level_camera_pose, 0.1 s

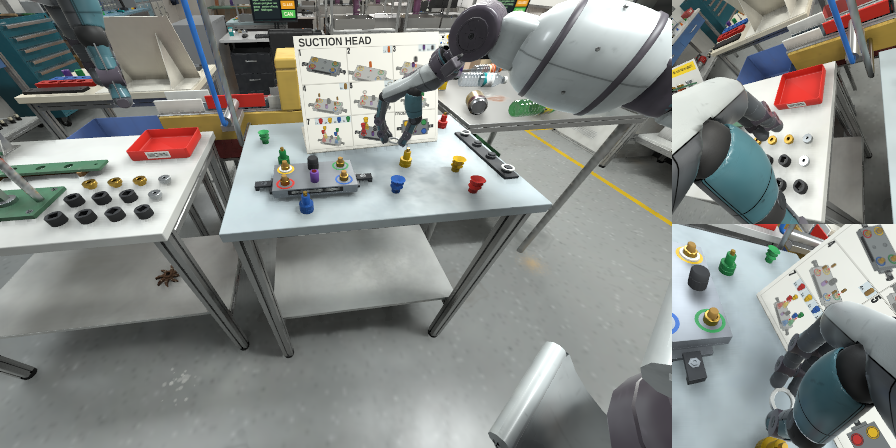R 150 289 609, 0 100 0, -79 0 61, 24, tips 22 33 153, 33 77 155, 9 79 155. L -332 109 409, 0 100 0, 62 0 -78, 119, tips 22 14 152, 30 -130 154, 6 -130 154. Base. Camera 374, 0 71 71, 100 0 0
R537572402500600500421500561024t500500500i500500500m500500500 L417527352500600500562500422119t500500500i500500500m500500500 B500500500

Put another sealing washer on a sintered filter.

R523571397500600500419500559009t501506499i500497499m500498499
